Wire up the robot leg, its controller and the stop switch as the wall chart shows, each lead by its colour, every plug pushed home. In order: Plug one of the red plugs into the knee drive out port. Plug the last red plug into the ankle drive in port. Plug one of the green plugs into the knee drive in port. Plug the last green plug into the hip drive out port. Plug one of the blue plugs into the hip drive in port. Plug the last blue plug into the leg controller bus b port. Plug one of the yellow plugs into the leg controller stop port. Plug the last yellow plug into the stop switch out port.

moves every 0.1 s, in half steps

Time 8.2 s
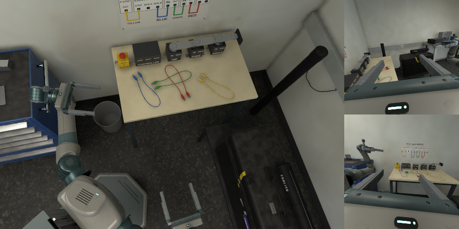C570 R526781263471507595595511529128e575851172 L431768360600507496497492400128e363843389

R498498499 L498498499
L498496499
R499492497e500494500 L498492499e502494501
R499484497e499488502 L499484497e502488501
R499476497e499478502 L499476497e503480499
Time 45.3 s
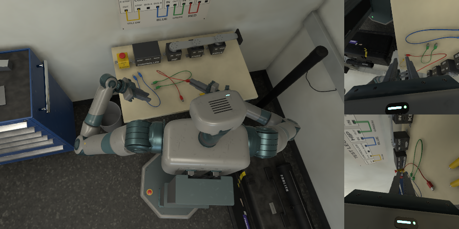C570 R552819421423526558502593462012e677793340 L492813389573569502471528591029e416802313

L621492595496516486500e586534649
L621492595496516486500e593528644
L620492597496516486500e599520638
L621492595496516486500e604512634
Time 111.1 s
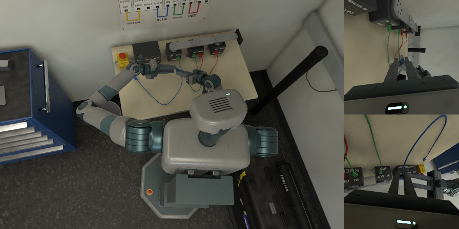C570 R533821437436556553424462448015e620821339 L526818439588538528532408522024e417789352

L405486486485492523500
R501502503502502497500 L397496491476490535500
R500508509505506496500 L396508497467486546500
R497522526509514489500 L396514501463484550500
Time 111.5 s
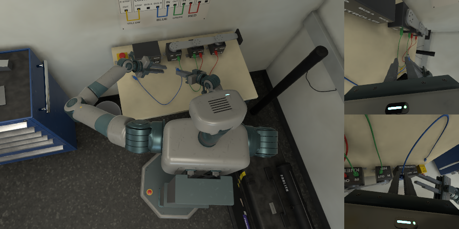C570 R533822438438556554422464448015e619821339 L510817437578556526546419536024e407777351

R492540543513524480500 L396520506459482553500
R487556564518534469500 L393520506456480553500e490428554
R484570578518542460500 L391520506454480554500
R483572584519544458500 L391520506452480553500
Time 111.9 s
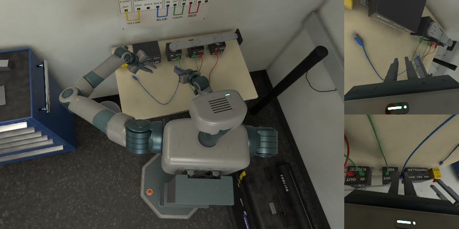C570 R530831448457560568410481461015e608823337 L493821439556581517561446558024e404765358

R482566582515540460500 L393520506451480550500
R484554574513532468500 L396524506452482549500
R485538563507520479500e432478535 L396528506454484545500
R489526549e471478543 L399534505458486538500
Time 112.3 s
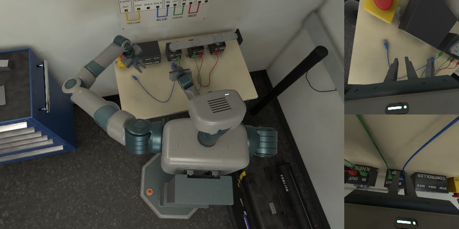C570 R527840460479560577403498475015e590821340 L476826440534594498564479574024e408759368

R495514534503504495500e499482543 L402542502464488532500
R498508520501502498500e511486534 L418544502473492524500
L438536500481494517500
L463524497
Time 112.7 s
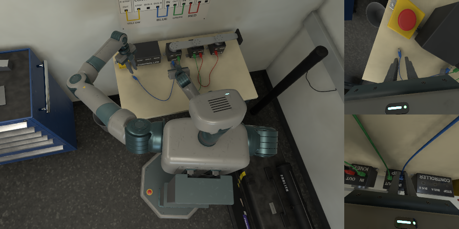C570 R527842463481560578403500477015e591819345 L463832441522596485561498579024e412758373

hold
hold
hold
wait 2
R502496501
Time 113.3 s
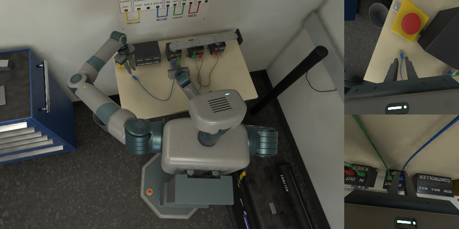C570 R526842463481560578403500477015e591819345 L461833441521597484561500579024e413759374

R502494505
R501494510
R500496512
R499496513 L501498498
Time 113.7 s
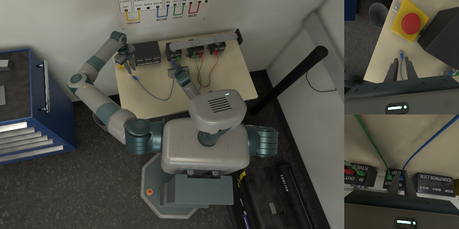C570 R526842465481560578403500477015e591818346 L461833441521597484561500579024e413759374

R499496513
R499496513
R499498513
R499498513
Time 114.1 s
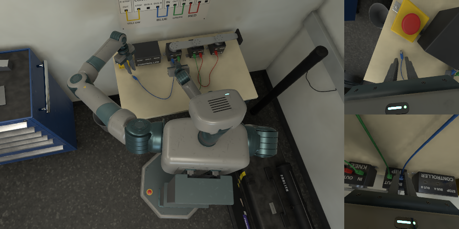C570 R526841467481560578403500477015e590817348 L461833441521597484561500579024e413759374

R499498513
R499498513
R498498515
R497498517
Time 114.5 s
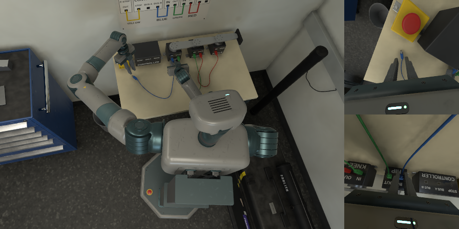C570 R525841469481560577403500477015e589816350 L461833440521597484561500579024e413759374

R498498520
R497498521
R497498526 L502498501
R496498523
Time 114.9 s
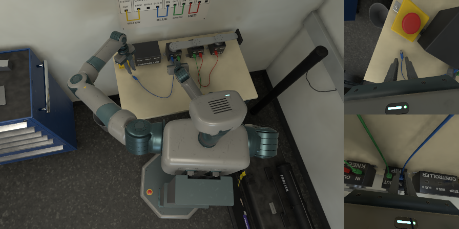C570 R525841470481561577403500477015e589815351 L461833440521597484561500579024e413759374

R502498501
L500500500
hold
hold
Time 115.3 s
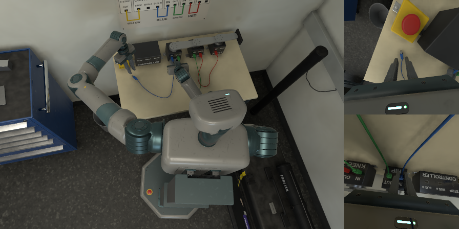C570 R525841470481560577403500477015e589816351 L461833441521597484561500579024e413759374

hold
hold
R502498497
hold
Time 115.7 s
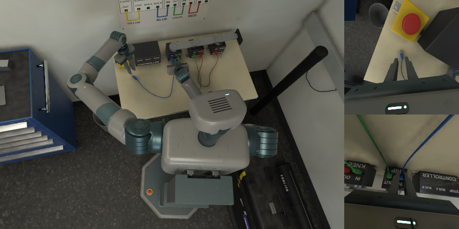C570 R525841470481560577403500477015e589816351 L461833441521597484561500579024e413759374

hold
hold
R502496497500500500513 L505500496496500495500
L505506496491500488500
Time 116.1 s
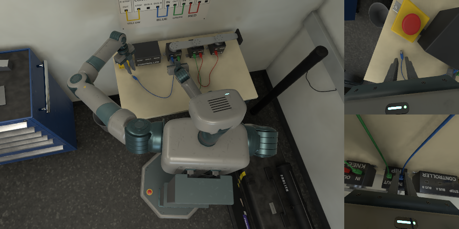C570 R525841470481560578403500477028e589816350 L461834440522596483561500579024e413759374

L505518496481502476500
L505528496473502466500
L507544495471502465500
L510556494475500470500
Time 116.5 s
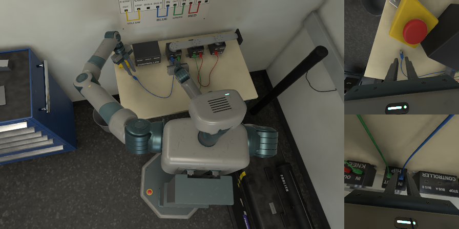C570 R525841470481560578403500477028e589816350 L462839440537588470562500579024e418762377

R503490495 L510560494486500481500
R506480485 L508554493
R508458465 L506540494
R512440447501496503500 L503526495500500500476
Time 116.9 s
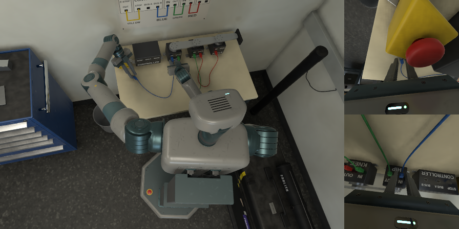C570 R526838467481560578403500477028e589817349 L463847440543584466562500579024e425767380

R512426426499488506500
R512422410496478511500
R508424396493468517500
R505428388490460522500e592514483
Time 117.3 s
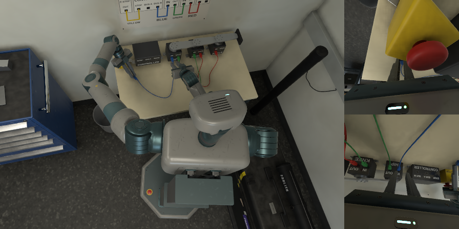C570 R527826453469560573406493466028e596820344 L463848440543584466562500579012e426768381

R503430385489454524500
R501432384486452524500
R500436385486452522500
R500440394485456519500
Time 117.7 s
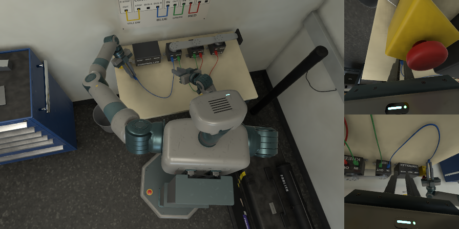C570 R528816436445560559419479445028e611821342 L463848440543584466562500579012e426768381

R500452418487464515500
R500466443491474511500
R501480466
R501490482498492503500
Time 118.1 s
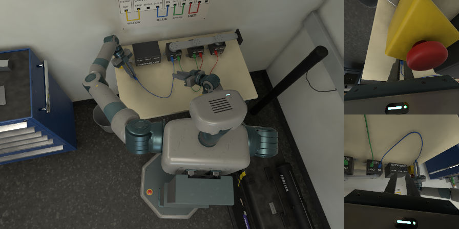C570 R527811427434558548428472436028e619820343 L463848440543584466562500579012e426768381

hold
hold
hold
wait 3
R502500501
